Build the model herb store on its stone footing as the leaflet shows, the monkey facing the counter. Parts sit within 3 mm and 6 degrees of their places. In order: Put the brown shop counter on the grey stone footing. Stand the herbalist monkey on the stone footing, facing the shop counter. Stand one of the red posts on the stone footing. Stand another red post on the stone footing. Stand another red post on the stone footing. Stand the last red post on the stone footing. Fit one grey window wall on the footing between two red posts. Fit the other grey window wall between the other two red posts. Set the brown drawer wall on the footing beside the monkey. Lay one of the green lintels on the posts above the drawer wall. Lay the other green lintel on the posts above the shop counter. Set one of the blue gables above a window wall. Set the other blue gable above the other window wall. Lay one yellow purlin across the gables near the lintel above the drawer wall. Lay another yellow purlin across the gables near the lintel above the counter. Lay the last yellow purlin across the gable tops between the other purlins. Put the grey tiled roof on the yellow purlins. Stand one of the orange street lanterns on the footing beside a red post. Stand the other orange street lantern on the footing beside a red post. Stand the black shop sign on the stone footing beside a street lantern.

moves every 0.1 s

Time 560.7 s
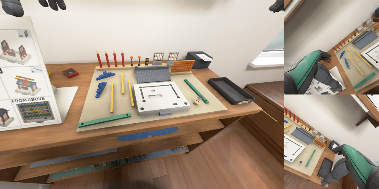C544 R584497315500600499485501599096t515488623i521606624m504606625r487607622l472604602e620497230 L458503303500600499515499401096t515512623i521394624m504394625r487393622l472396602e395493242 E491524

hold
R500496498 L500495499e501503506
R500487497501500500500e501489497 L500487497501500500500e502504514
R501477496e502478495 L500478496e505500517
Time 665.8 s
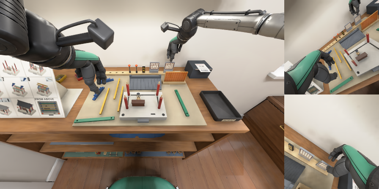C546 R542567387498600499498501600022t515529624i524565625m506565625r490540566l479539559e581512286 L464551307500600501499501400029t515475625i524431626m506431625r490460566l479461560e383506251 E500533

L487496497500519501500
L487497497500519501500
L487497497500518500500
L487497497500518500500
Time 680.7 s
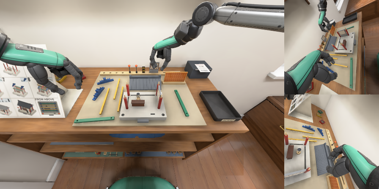C546 R519558349497600499423498564022t515529624i524566626m507565625r490540566l479539560e600511275 L442550304500600500424500435030t515475625i524431626m506431625r490460566l479461560e371528229 E500533

R500500528500519499500
R500501528500519499500
R500502529500519500500
R500502528500519500500
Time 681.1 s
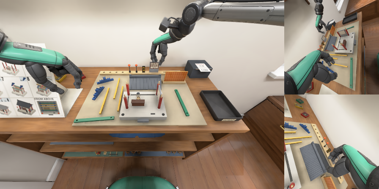C546 R519558361497600499444499583022t515529624i524566626m507565625r490540566l479539560e592507279 L442550304500600500424500435030t515475625i524431626m506431625r490460566l479461560e371528229 E500533

R500503528500519499500
R500504529500519499500e475493510
R500505529500519499500
R500505528500519500500
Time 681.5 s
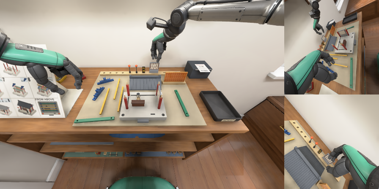C546 R519560374498600499470500595022t515529624i524566626m507565625r490540566l479539560e582505284 L442550304500600500424500435030t515475625i524431626m506431625r490460566l479461560e371528229 E500533

R500508527500519500500
R500508527500519499500
R500509525500516499500
R500511520500513500500
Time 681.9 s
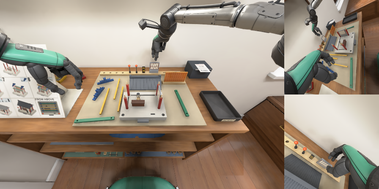C546 R519563385498600499494501600022t515529624i524566626m507565625r490540566l479539560e569508289 L442550304500600500424500435030t515475625i524431626m506431625r490460566l479461560e372528229 E500533

R500514511
R500514504
R501509500
hold
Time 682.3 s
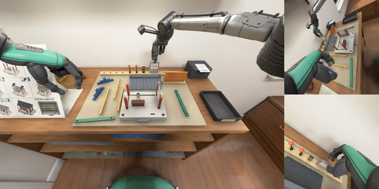C546 R519568387498600499498501600022t515529624i524566626m507565625r490540566l479539560e566512291 L442550304500600500424500435030t515475625i524431626m506431625r490460566l479461560e371528229 E500533

hold
hold
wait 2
R500500500500501500500
hold
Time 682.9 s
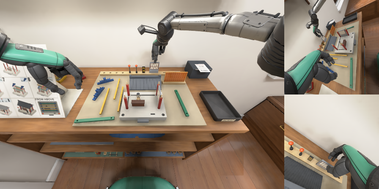C546 R519568387498600499499501600022t515529624i524566626m507565625r490540566l479539560e566512291 L442550304500600500424500435030t515475625i524431626m506431625r490460566l479461560e371528229 E500533

hold
hold
R499506500501500499500e496498501
R498512500501501497500e494501501
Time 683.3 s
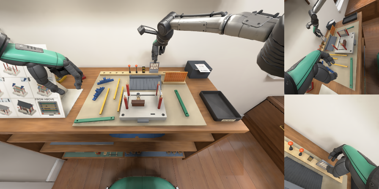C546 R519569387499600500499500600022t515529624i524566626m507565625r490540566l479539560e565511291 L442550304500600500424500435030t515475625i524431626m506431625r490460566l479461560e371528229 E500533

R498515500e497507502
R499515500e501511503 L500500500
R501514499
R501510499
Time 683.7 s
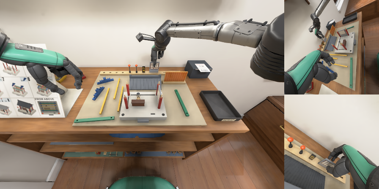C546 R518575387501600500500500600022t515529624i524566626m507565625r490540566l479539560e565514291 L442550304500600500424500435030t515475625i524431626m506431625r490460566l479461560e371528229 E500533

R500505500
R500502500
hold
Rt500503500i500496500m500498500
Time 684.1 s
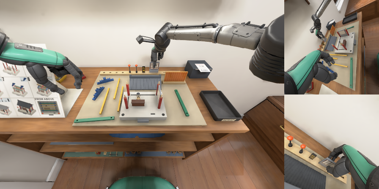C546 R519577387501600500500500600022t515529624i524565626m507565625r490540566l479539560e565515292 L442550304500600500424500435030t515475625i524431626m506431625r490460566l479461560e372528229 E500533

Rt500505500i500494500m500496500
Rt500505500i500494500m500496500
Rt500504500i499494500m500495500
Rt500504500i500494500m500495500
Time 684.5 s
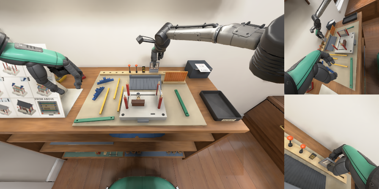C546 R519577387501600500500500600010t515534624i524558626m507560625r490540566l479539560e565515292 L442550304500600500424500435030t515475625i524431626m506431625r490460566l479461560e371528229 E500533

Rt500504500i500494500m500495500
Rt500504500i500494499m500495500
Rt500501500i500498499m500495500
Rt500499500m500495500
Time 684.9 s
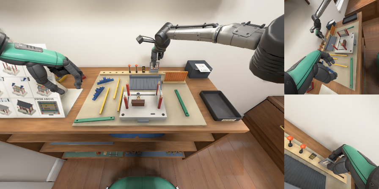C546 R519577387501600500500500600004t515535625i524554626m507554626r490540566l479539560e565515292 L442550304500600500424500435030t515475625i524431626m506431625r490460566l479461560e371528229 E500533

Rt500505498i499497499m499499499
Rt501513496i498494498m499498498r500500498l500501498
Rt502519493i498491497m499495496r500500497l500500497
Rt502519493m500493496r500500497
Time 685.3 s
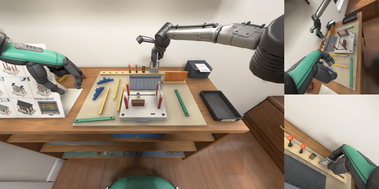C546 R519577387501600500500500600001t515537624i524553626m506554625r490540564l479539557e565515292 L442550304500600500424500435030t515475625i524431626m506431625r490460566l479461560e371528229 E500533

Rt502517494i497490497r500500497l501500497
Ri497490496r500500497
Rr500500497l501501498
Rr500500497l500500498
R500498499
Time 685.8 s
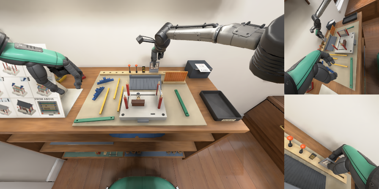C546 R519577387501600500500500600001t515537624i524553626m507554625r490540560l479540554e565515292 L442550304500600500424500435030t515475625i524431626m506431625r490460566l479461560e371528229 E500533

R500492499r500501497l500500498
R500484500
R498475499499496500500
R496468496499492500500r499501499l500501499
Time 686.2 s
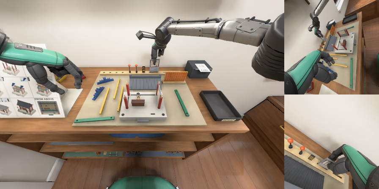C546 R518571387501600500498500600001t515537624i524553625m507554625r490541557l479540552e565513291 L442550304500600500424500435030t515475625i524431626m506431625r490460566l479461560e371528229 E500533

R493468494498487500500
R490472492497482501500
R488477491497480501500m499494497r500502499l500501499
R488479490497481500500
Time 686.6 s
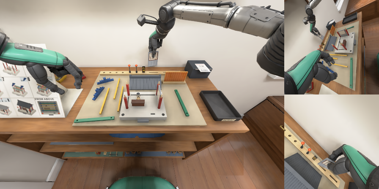C546 R514559384501600496474504597001t515537624i524553625m507554625r490542556l478541551e567511290 L442550304500600500424500435030t515475625i524431626m506431625r490460566l479461560e371528229 E500533

R488482489497481500500e495497501
R487484489497480500500
R486485488498480499500
R486487487497481499500
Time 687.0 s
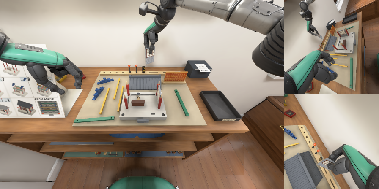C546 R509552379503600493448508585001t515537624i524553625m507554625r490543556l478542551e564511291 L442550304500600500424500435030t515475625i524431626m506431625r490460566l479461560e371528229 E500533

R487487487497481499500
R486488487497481499500
R486489486498481499500
R485490484498481498500
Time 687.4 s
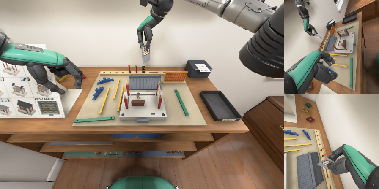C546 R503547373507599490427512567001t515537624i524553625m507554625r490543556l478542551e559512291 L442550304500600500424500435030t515475625i524431626m506431625r490460566l479461560e371528229 E500533

R486490483497480498500
R485490483497480498500
R484491482498481498500
R484492480498481498500
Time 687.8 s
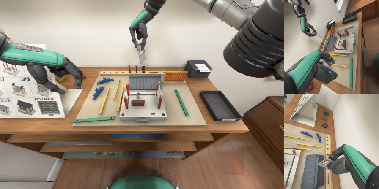C546 R497543366513599490411516543001t515537624i524553625m507554625r490543556l478542551e550511291 L442550304500600500424500435030t515475625i524431626m506431625r490460566l479461560e372528229 E500533

R484492478498481498500
R483493477498481497500
R481493473499481497500
R479494469499481497500e499494497
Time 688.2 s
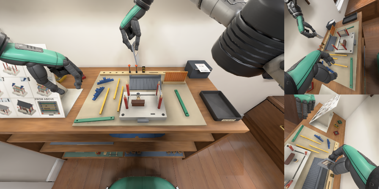C546 R490540356519598492403520516001t515537624i524553625m507554625r490543556l478542551e545510290 L442550304500600500424500435030t515475625i524431626m506431625r490460566l479461560e372528229 E500533

R478496462499485498500e512492500
R475500455499489498500e519491500
R476506451499494499500
R478513451
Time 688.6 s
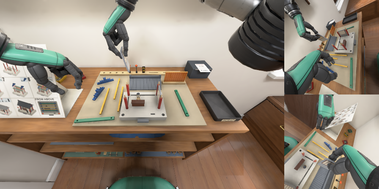C546 R480540338523597495403523499001t515537624i524553625m507554625r490543556l478542551e552507290 L442550304501600500424500435030t515475625i524431626m506431625r490460566l479461560e371528229 E500533

R483525456
R488535463e522509502
R494540477e517511502
R498541489t503517494i497489495e512515503
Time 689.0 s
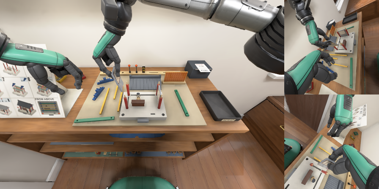C546 R474553323523597495403523499001t515537624i524553625m507554625r490543556l478542551e560510291 L442550304501600500424500435030t515475625i524431626m506431625r490460566l479461560e371528229 E500533

R501536497e508514503
R503530499
R503522500
R502516500
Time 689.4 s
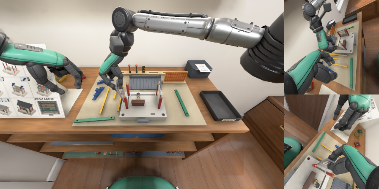C546 R475567322523597494403523499001t515537624i524552625m507554625r490543556l478542551e563515292 L442550304501600500424500435030t515475625i524431626m506431625r490460566l479461560e371528229 E500533

R501508500
hold
hold
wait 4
R501500500500501500500
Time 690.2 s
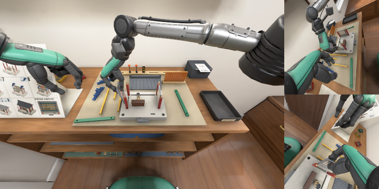C546 R475569322523597494403523499001t515537624i524552625m507554625r490543556l478542551e563516292 L442550304500600500424500435030t515475625i524431626m506431625r490460566l479461560e371528229 E500533

R503501499500503500500
R505502499501504501500
R506502499501505501500
R506502499501505500500
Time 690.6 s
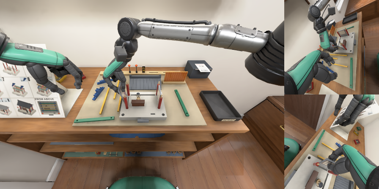C546 R477570322522597494403522505001t515537624i524552625m507554625r490543556l478542551e566516292 L442550304500600500424500435030t515475625i524431626m506431625r490460566l479461560e371528229 E500533

R505502498500504500500
R505502499500504500500
R503502499
R501503500501501500500
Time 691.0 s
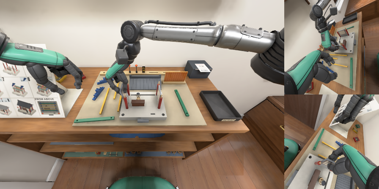C546 R479571321522597493403522510001t515537624i524552625m507554625r490543556l478542551e569516291 L442550304500600500424500435030t515475625i524431626m506431625r490460566l479461560e371528229 E500533

hold
R499501500
hold
R498500500
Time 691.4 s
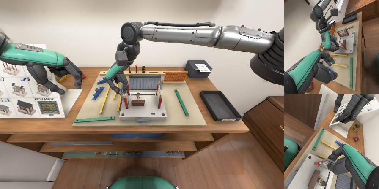C546 R478571322522597494403522510001t515537624i524552625m507554625r490543556l478542551e569516291 L442550304500600500424500435030t515475625i524431626m506431625r490460566l479461560e371528229 E500533

R499500501
R501500502500500502500
R504500501501500505500t504517494m499494498
R506500500502500508500e518501496
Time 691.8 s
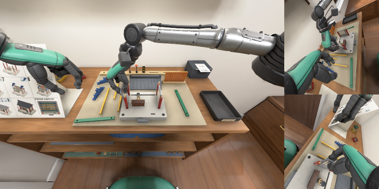C546 R479572322517598495402517510001t515537624i524552625m507554625r490543556l478542551e570517291 L442550304501600500424500435030t515475625i524431626m506431625r490460566l479461560e372528229 E500533

R507500499503500509500e521503495
R508500499503500509500
R507501498502500509500
R507501498502500509500
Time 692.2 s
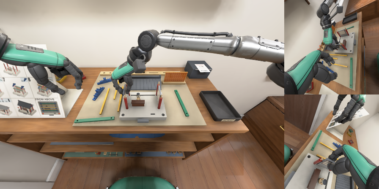C546 R481572322504600498401504510001t515537624i524552625m507554625r490543556l478542551e579520289 L442550304501600500424500435030t515475625i524431626m506431625r490460566l479461560e371528229 E500533

R506502497502500507500
R503502498
R501503499
R499504499
